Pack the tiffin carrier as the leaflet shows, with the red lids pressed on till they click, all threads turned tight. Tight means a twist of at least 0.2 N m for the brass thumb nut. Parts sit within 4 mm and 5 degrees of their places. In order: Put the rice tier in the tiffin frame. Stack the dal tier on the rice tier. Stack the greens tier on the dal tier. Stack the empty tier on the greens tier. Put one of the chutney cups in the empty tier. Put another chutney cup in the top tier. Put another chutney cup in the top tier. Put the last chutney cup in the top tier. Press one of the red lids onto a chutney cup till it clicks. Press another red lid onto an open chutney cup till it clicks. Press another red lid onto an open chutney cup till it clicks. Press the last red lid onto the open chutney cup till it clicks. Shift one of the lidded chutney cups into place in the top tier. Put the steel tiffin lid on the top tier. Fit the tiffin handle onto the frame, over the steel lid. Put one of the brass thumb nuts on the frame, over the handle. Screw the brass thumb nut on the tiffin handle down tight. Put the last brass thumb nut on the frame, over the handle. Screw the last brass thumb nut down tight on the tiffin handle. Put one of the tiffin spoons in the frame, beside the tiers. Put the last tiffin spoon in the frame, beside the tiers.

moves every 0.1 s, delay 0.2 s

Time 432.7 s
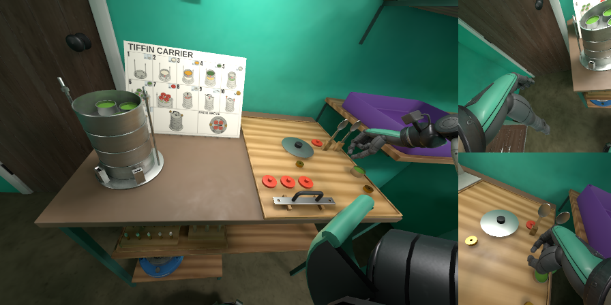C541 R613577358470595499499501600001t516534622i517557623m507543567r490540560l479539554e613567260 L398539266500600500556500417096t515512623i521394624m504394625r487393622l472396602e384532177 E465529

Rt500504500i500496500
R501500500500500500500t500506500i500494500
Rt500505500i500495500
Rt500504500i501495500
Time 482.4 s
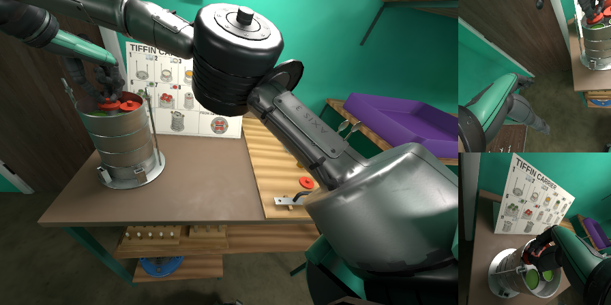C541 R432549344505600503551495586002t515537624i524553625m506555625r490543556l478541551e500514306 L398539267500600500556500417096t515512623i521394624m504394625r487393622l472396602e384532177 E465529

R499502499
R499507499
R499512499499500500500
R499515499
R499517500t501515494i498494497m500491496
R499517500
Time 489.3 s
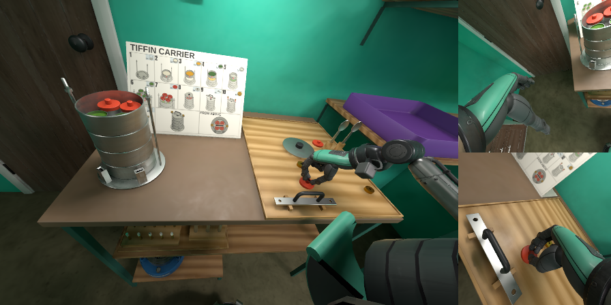C541 R576592334500600500443500582009t516537623i523561624m506560624r490540565l478539558e614560237 L398539267500600500556500417096t515512623i521394624m504394625r487393622l472396602e384532177 E465529

R500500500t500499501
hold
hold
Rt500506500i500494500m500496501
R500500500
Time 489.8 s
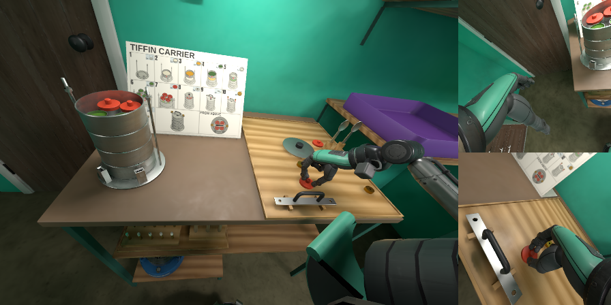C541 R576592334500600500443500582016t515531625i523562626m506563625r490540566l479539560e614560237 L398539267500600500556500417096t515512623i521394624m504394625r487393622l472396602e384532177 E465529

Rt500506500i500493500m500495500
Rt500506499i500493499m500494499
Rt500501499i500498499m500494499
Rt500504499i500497499m500498499
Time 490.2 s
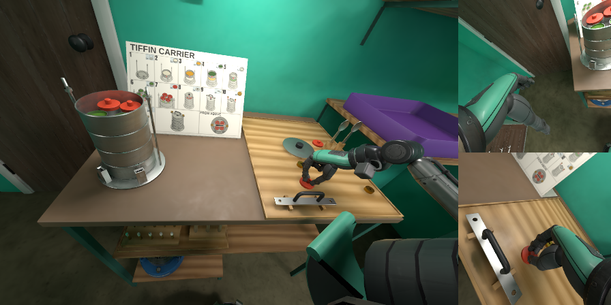C541 R576592334500600500443500582006t515536625i524556626m506558626r490540566l479539560e614560237 L398539267500600500556500417096t515512623i521394624m504394625r487393622l472396602e384532177 E465529

Rt501512496i499495498m500497498r500500498l500500498
Rt502516495i499493498m500496497r500500497
Rt501514495l501500497
Rt501512496i498494498m500494497r500500497
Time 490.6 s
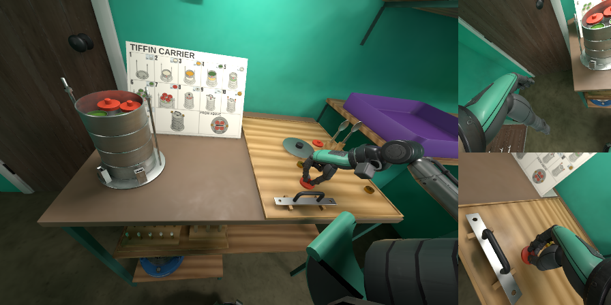C541 R576592334500600500443500582003t515537624i524554626m506557626r490540565l479539559e614560237 L398539267500600500556500417096t515512623i521394624m504394625r487393622l472396602e384532177 E465529

R500496501m500493497r500500497l501501497
R499490504500501500500
R493483510500503500500r500500497l500500498
R482478518499505500500m499493497r500500497l500500498
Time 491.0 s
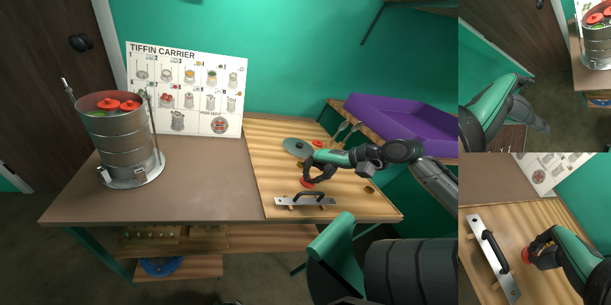C541 R576591335500600500443500582002t515538624i524554626m507558625r490540562l479540556e614559237 L398539267500600500556500417096t515512623i521394624m504394625r487393622l472396602e384532177 E465529

R471475521499508500500e509489537
R462473518500509500500t502512496r500501497l500501498e506489541
R457471513500510500500t502513496i498493498l500501498e504486543
R456471510500510500500i498493497e501483546
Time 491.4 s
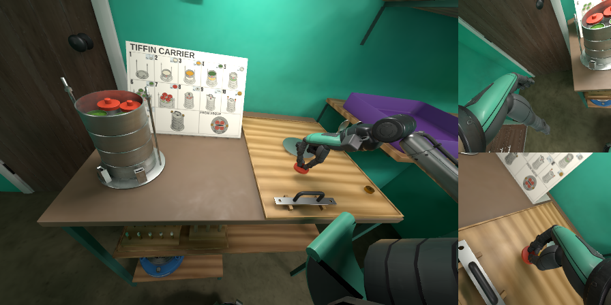C541 R566581342500600499451501587002t515538624i524554626m506557625r491540559l479540553e617555248 L398539266500600500556500417096t515512623i521394624m504394625r487393622l472396602e384532177 E465529

R455472508500510500500m500492496r499501499l500501499e497481550
R454473507501510500500t502514495i498492497e492480552
R454474505500510500500t502516494i498492497m500491496r499502499e487479553
R454473504500510500500t502517494e481477555
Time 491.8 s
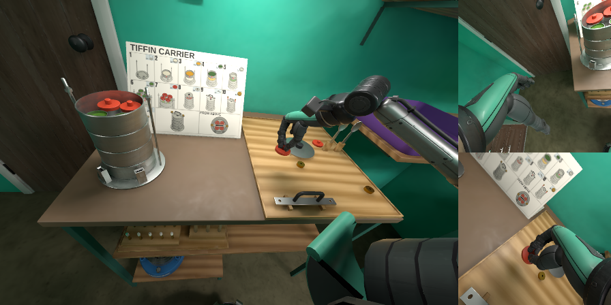C541 R547568346500600499464500593002t515538624i524554625m506557625r490541557l479541551e618548268 L398539267500600500556500417096t515512623i521394624m504394625r487393622l472396602e384532177 E465529

R454473503500510500500
R453474502500509500500
R452474502500509500500
R452475500500510500500
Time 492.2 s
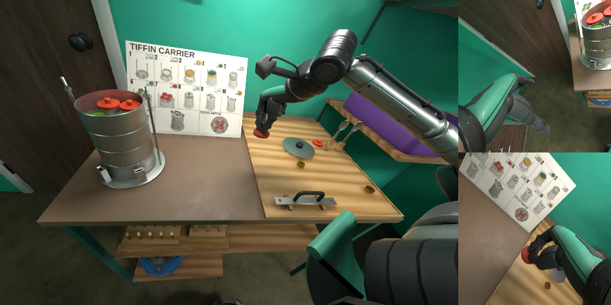C541 R527557348500600500478500598002t515539624i524554626m506558626r490543556l478542551e610538292 L398539266500600500556500417096t515512623i521394624m504394625r487393622l472396602e384532177 E465529

R452475499500510500500e453469538
R452475499500510500500
R452475498501510500500
R451477497501509500500
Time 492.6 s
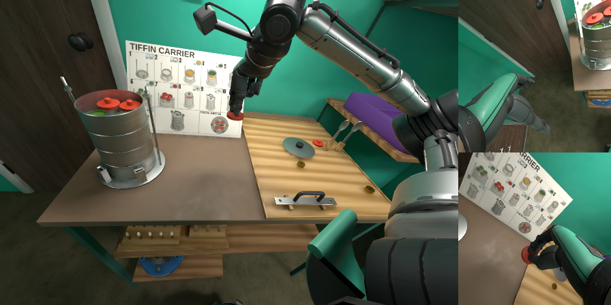C541 R506546348500600499493501600002t515539624i524554626m506558626r490543556l478542551e592526311 L398539266500600500556500417096t515512623i521394624m504394625r487393622l472396602e384532177 E465529

R451478496500509500500e445474515
R451479495500509500500e445465505
R451479493500509500500e448459495
R451479492500510500500e448458487
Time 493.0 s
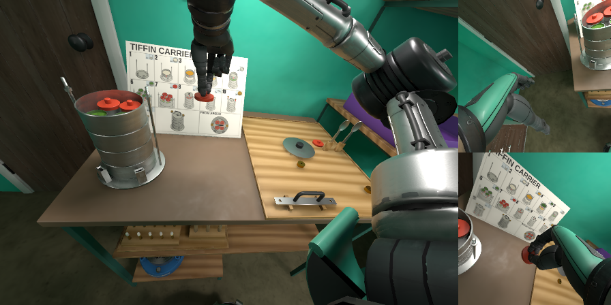C541 R483535347500600499509501600002t515539624i524554626m506558626r490543556l478542551e563510321 L398539267500600500556500417096t515512623i521394624m504394625r487393622l472396602e384532177 E465529

R450481490501510501500e446462482
R450482488501509501500e445471480
R452488484501509500500e445478477
R455495480500509500500e448487477
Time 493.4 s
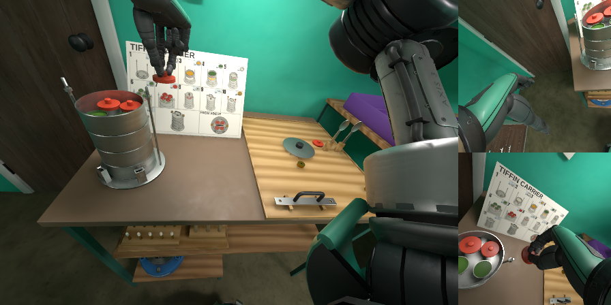C541 R464528343500600500522500598002t515539624i524554626m506558626r490543556l478542551e545497316 L398539267500600500556500417096t515512623i521394624m504394625r487393622l472396602e384532177 E465529

R465502478500508501500e461493481
R481512480500506501500e478496488
R493513486e492496493
R499508494500501500500
